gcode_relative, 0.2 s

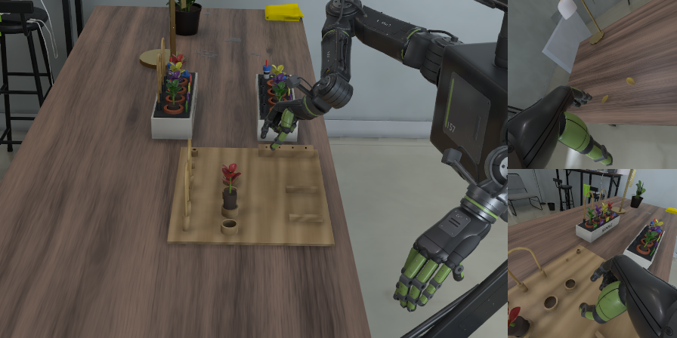R 423 -332 144, 51 5 -86, 13 -99 2, 28, tips 15 17 124, 15 77 126, 7 44 74, -10 41 66, -21 39 60. L 367 422 258, 0 0 -100, -96 -26 0, 96, tips 15 12 123, 21 -106 124, 4 -106 125, -13 -107 122, -28 -104 102. Base. Camera 899 1297 1008, -23 -84 -49, -97 24 3

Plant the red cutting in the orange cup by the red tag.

T1 G91 G1 X23.0 Y40.4 Z-6.6 A0.4 B0.3 C0.5 S28.6
T2 G91 G1 X0.3 Y0.3 Z-0.2
